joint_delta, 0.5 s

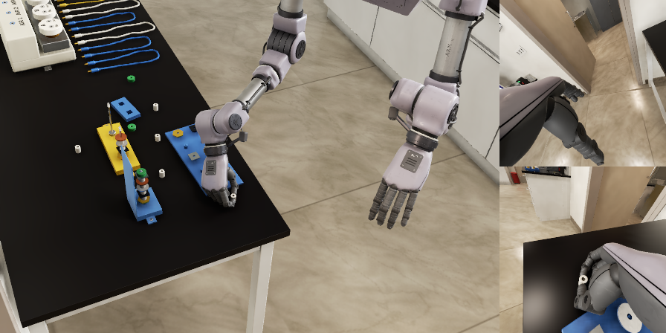R joints 4 -4 77 29 -58 -17, 444 -124 2, -21 39 -90, 96 27 -11, 3, tips 16 34 108, 22 61 110, 5 43 74, -11 40 66, -27 38 60. L joints 13 7 122 7 -98 4, 494 296 315, 0 0 -100, -100 0 0, 96, tips 15 12 123, 26 -105 124, 5 -106 125, -16 -106 122, -40 -102 103. Torso joints 613. Base. Camera 1436 496 1285, -62 -36 -70, -55 83 5

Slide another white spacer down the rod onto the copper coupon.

R499500501499500500499t501499498i500495498m500500497r500500497l500500497 B500500500
